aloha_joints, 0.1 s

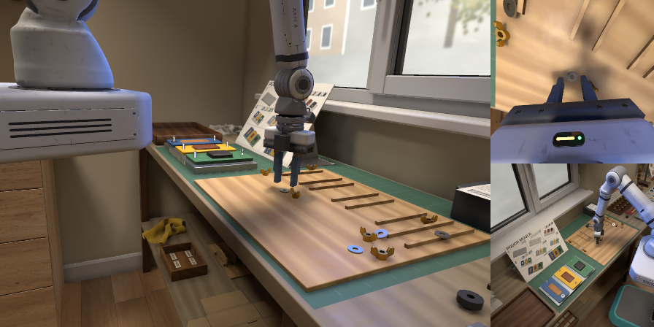R joints 15 52 116 1 12 -31, 494 -117 40, 0 0 -100, 25 -97 0, 32. Torso joints 610. Base. Camera -95 -633 270, 64 73 -24, 76 -65 5
[0.265, 0.903, 2.032, 0.013, 0.211, -0.534, 0.29, 0.610, 0.000, 0.000, 0.000]

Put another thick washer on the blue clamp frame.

[0.263, 0.943, 2.016, 0.014, 0.186, -0.534, 0.29, 0.610, 0.000, 0.000, 0.000]
